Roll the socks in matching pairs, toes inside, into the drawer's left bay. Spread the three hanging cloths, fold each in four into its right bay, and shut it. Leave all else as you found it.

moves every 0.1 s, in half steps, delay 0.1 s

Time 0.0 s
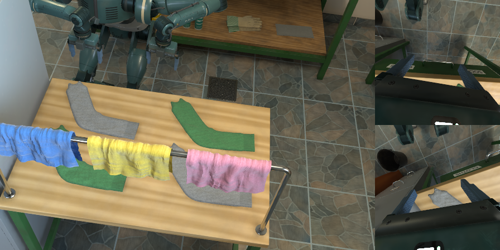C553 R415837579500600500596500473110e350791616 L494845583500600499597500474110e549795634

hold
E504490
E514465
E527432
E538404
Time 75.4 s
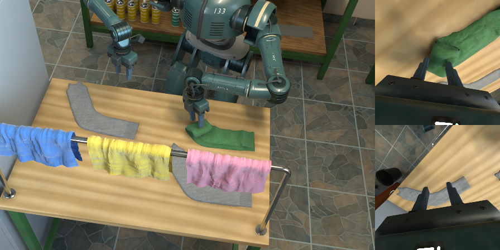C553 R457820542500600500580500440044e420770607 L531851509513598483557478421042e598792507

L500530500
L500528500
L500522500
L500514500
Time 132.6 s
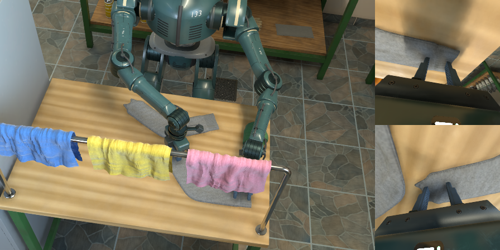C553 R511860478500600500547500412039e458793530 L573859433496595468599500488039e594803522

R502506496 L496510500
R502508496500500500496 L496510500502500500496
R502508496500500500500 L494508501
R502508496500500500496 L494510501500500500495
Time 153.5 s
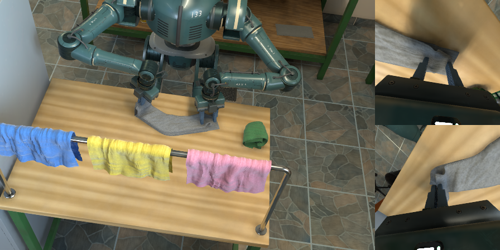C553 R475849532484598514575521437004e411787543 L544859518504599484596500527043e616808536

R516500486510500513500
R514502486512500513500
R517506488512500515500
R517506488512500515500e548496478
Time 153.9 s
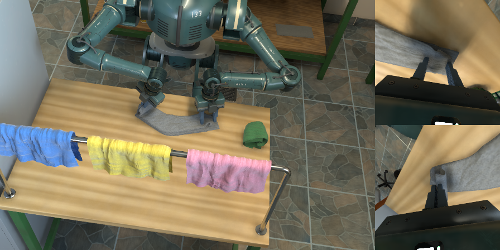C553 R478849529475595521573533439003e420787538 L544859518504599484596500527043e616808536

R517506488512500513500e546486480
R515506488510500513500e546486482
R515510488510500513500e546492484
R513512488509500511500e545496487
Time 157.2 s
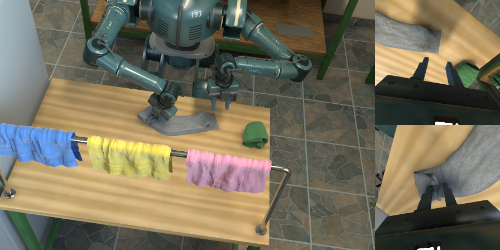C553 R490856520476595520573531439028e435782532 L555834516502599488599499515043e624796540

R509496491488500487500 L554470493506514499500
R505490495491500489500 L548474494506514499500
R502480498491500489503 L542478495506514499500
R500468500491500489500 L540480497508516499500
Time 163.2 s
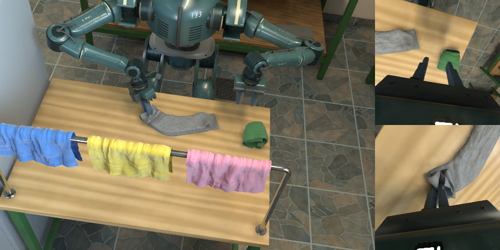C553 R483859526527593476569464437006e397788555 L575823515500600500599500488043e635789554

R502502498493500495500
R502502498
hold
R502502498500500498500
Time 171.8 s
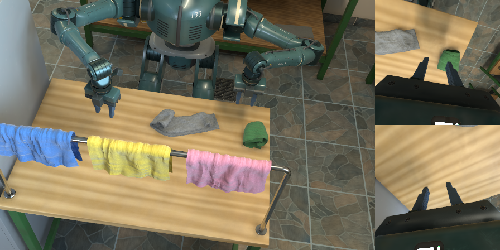C553 R446812487500600500593500463043e406765550 L575823515500600500599500488043e635789554

L458514501500508496500
L440516501497510494500
L430518504497512494500e455508441
L428518505498512496500e455496445
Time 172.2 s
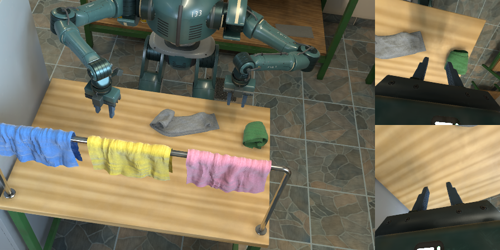C553 R446813487500600500593500463043e406765550 L565826515503600499598496482043e630790547

L426520503498512496500e445490442
L428520503497512494500e445486444
L426520503497512494500e437494445
L428518503497512494500e435494449
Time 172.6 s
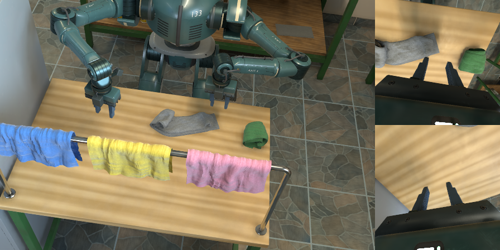C553 R446813487500600500593500463043e406765550 L549830516507600497596492474043e619789534

L428520503500514496500e432494454
L426520503500514496500e426488457
L426518503498512496500e423482461
L426520503497512494500e423488465
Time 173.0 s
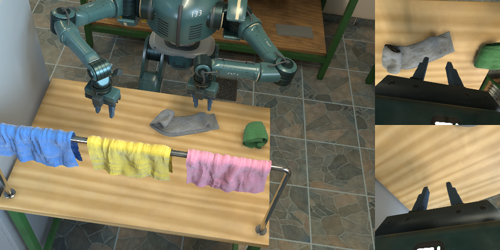C553 R446813487500600500593500463043e406764550 L534834516511599495593488465043e604787524

L426520503497512494500e418496470
L426520503498512496500
L426518503498514496500
L426520503497514494500
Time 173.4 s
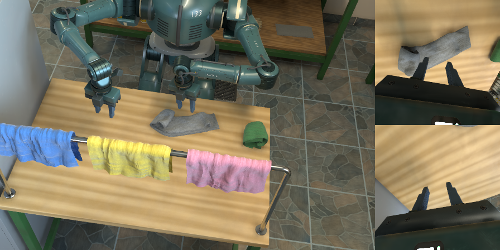C553 R446813487500600500593500463043e406765550 L518838517514599492589484457043e587786518

L426520503497512494500
L426520503498512496500
L428518503498512496500
L434518502498512496500
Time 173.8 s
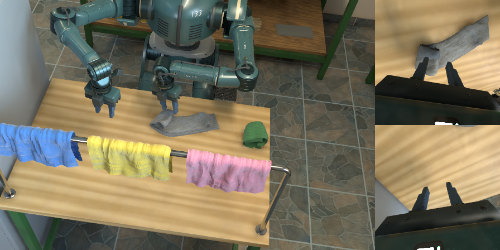C553 R446813487500600500593500463043e406764550 L502843517517598489584480449043e569787515

L448514502498510496500
L468508502
L486502500500502500500
hold
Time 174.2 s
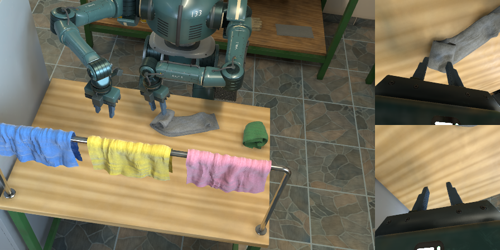C553 R446813487500600500593500463043e406764550 L493845518519597487580477445043e557789516

L500500500
hold
L500502500
L500504498
L500510498
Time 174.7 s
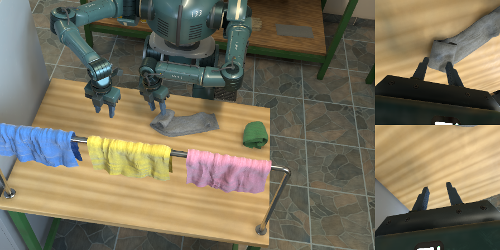C553 R446813487500600500593500463043e406764550 L493845518519597487580477445043e557789516

L500520496
L500528496
L500532496500500502500
L500534498
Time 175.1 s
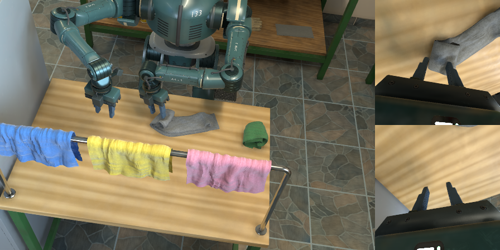C553 R446813487500600500593500463043e406764550 L492850517519597487580477445043e556791517

L502534498
L500532500e498512502
L500524500e498502500
L500514502e498502500
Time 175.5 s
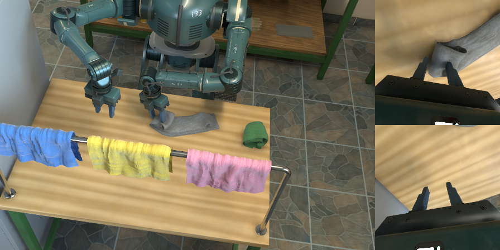C553 R446813487500600500593500463043e406764550 L493857516518597487580478445044e557794517

L500508500
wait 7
L500504500
hold
L500504502500500500497
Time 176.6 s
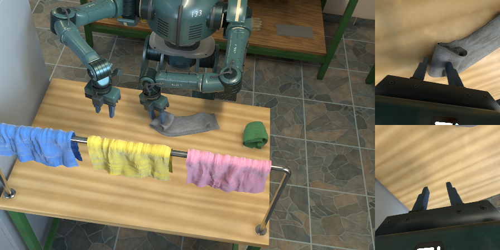C553 R446813487500600500593500463043e406764550 L493858516518597487580477445044e556795517

L502504500500500498500
L504504500500500496495
L506504497498500496500
L506504497498500496494
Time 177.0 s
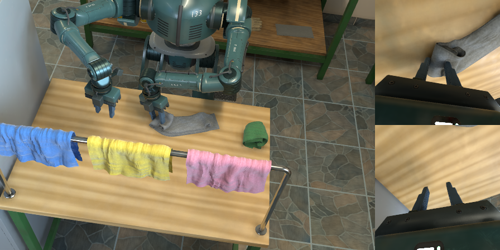C553 R446813487500600500593500463043e406764550 L493858516520597486580476445036e556794517

L506502497498500496500
L504504500500500496496
L504504500497500494500
L504502500497500492495
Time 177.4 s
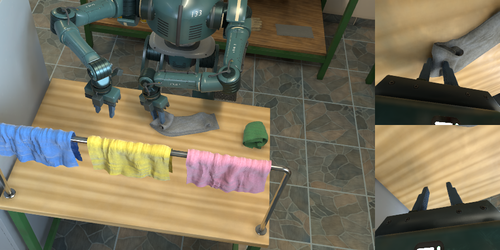C553 R446813487500600500593500463043e406764550 L494858516523596484579472446027e555794517

L506502497495500493500
L506504497495500495495
L506502497495500495500
L504502498497500492493
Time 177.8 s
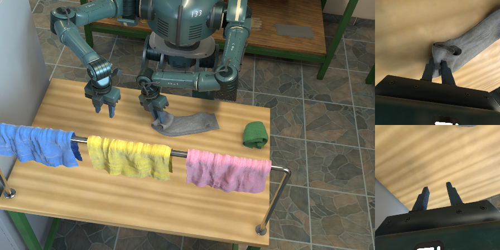C553 R446813487500600500593500463043e406764550 L495858515528594481578466447019e553793517

L504502498497500492500
L506504497495500493495
L506502497493500493500
L504502498495500493495
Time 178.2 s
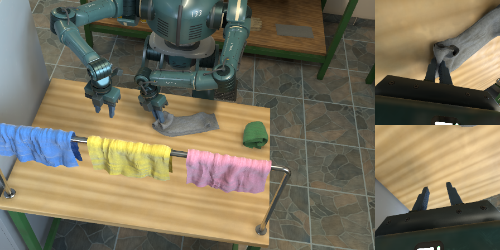C553 R446813487500600500593500463043e406764550 L495857515532592478575461448010e550793518

L504502498495500493495
L506502497495500491500
hold
hold
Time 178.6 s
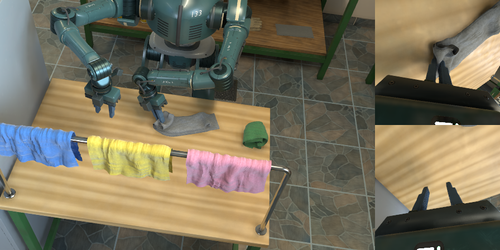C553 R446813487500600500593500463043e406764550 L496857515538589474573454449008e548792519

hold
L502500498502498504500
L504494498505496507500e513484494
L505488495508492513500e527472491
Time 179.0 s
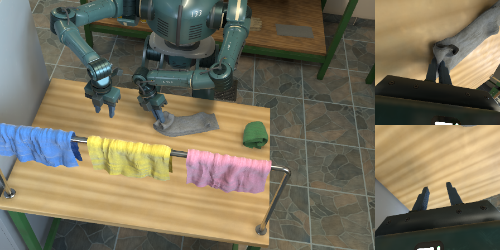C553 R446813487500600500593500463043e406764550 L496857514537589475574455450008e548792519

L507480495511490521500e543478489
L508478497515488524500e559492489
L508480497517488526500e561500491
L508482497515486526500
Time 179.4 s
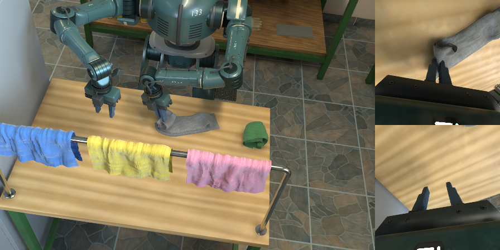C553 R446813487500600500593500463043e405764550 L498853514525596485583471452008e556788516

L508482499513486527500
L510486503511484527500
L512490501511484525500e561522503
L512492499509482525500e565526506
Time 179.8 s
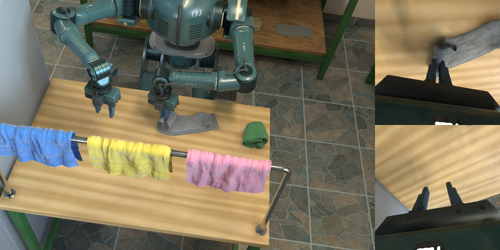C553 R446813487500600500593500463043e406764550 L499850514506600496591492460008e569789516

L512492501509482527500
L514490500507482527500
L516492498507482525500
L516494498509482525500
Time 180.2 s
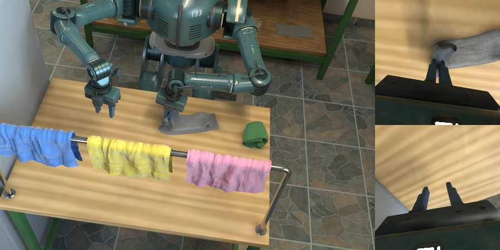C553 R446813487500600500593500463043e406764550 L502848513488599501595512472008e582794517

L516494498509482527500
L516494500509482527500
L518494500507482527500
L518496498505480526500
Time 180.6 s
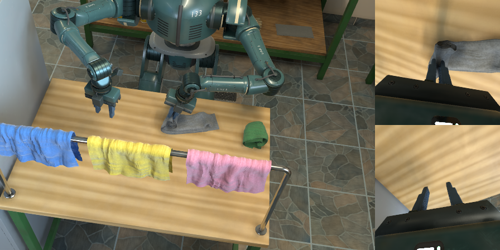C553 R446813487500600500593500463043e406764550 L506846513468595504594532485008e595798522

L518500498503480526500
L520502498501480526500
L522502499499480526500
L522504499499480526500
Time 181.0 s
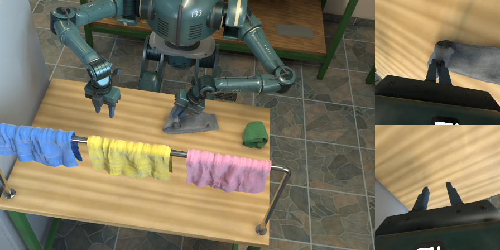C553 R446813487500600500593500463043e406764550 L510846512451587499587549499007e608802529

L522504501501480526500
L522506501501480526500
L522508499499480524500
L522510499498486518500
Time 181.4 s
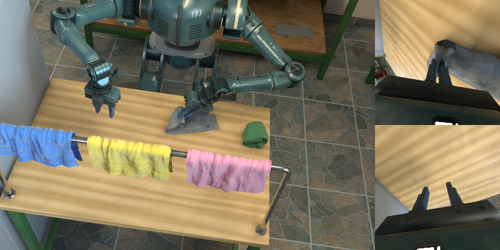C553 R446813487500600500593500463043e406764550 L515848513436577491576564510007e620806539

L522512501498490514500
L522518501499492512500
L520520502499492510500
L516516500499494508500
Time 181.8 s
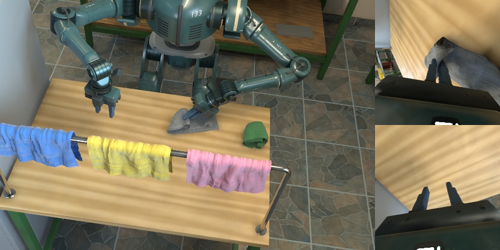C553 R446813487500600500593500463043e406764550 L520851513430570485568572515007e627807548

L510510501499496506500
hold
L500502500
hold
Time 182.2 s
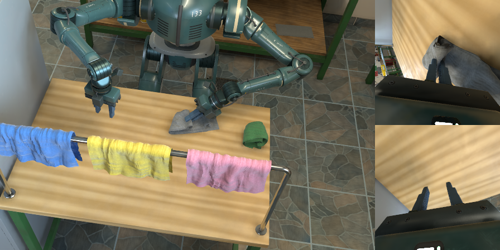C553 R446813487500600500593500463043e406764550 L522852513428567483565574516007e630807552

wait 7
L498500500500500498505
L496498500502500496500
L496496498501500494503
L498496498501500494500
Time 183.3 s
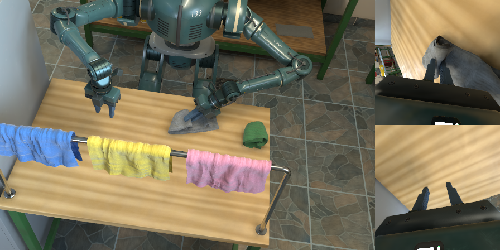C553 R446813487500600500593500463043e406764550 L521852513429569483567573516015e629807551

L498496500501500494506
L498496502501500494500
L500496500501500494507
L500496500501500494500
